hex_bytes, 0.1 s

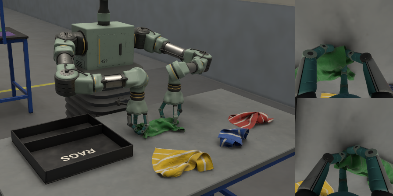R -22 642 1348, 0 100 0, 81 0 59, 9, tips 0 5 143, 15 7 141, -15 4 143. L 140 640 1473, 1 100 1, 80 -1 60, 41, tips 0 10 147, 32 -17 146, -34 -18 146. Base. Camera 655, 1 34 94, 100 -4 0

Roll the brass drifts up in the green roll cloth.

800800800800800800ED98008008108077FF8237F6806818800800800800800800FFF8007AD7BD7A183A7B186883E7B0800800800
